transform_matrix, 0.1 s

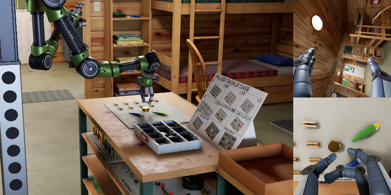R 578 -124 72, 1 -3 -100, 14 -99 3, 5, tips 0 -23 146, 12 21 147, -12 -22 98. L 410 587 478, 64 71 29, 19 22 -96, 126, tips 0 75 145, 12 -74 147, -12 -74 147. Base. Camera -249 -2288 718, 35 90 -26, 93 -36 1
right matrix: 0.990 0.143 0.011 0.578 0.143 -0.989 -0.034 -0.124 0.006 0.035 -0.999 0.072; gripper: 0.005; thumb: 0.000 -0.023 0.146; index: 0.012 0.021 0.147; middle: -0.012 -0.022 0.098
left matrix: 0.743 0.194 0.641 0.410 -0.669 0.218 0.710 0.587 -0.002 -0.957 0.292 0.478; gripper: 0.126; thumb: 0.000 0.075 0.145; index: 0.012 -0.074 0.147; middle: -0.012 -0.074 0.147
base: 0.000 0.000 0.000

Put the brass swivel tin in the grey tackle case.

right matrix: 0.975 0.221 0.008 0.581 0.221 -0.975 -0.023 -0.100 0.003 0.024 -1.000 0.067
left matrix: 0.743 0.193 0.641 0.410 -0.670 0.219 0.710 0.588 -0.003 -0.956 0.292 0.478
base: 0.000 0.000 0.001
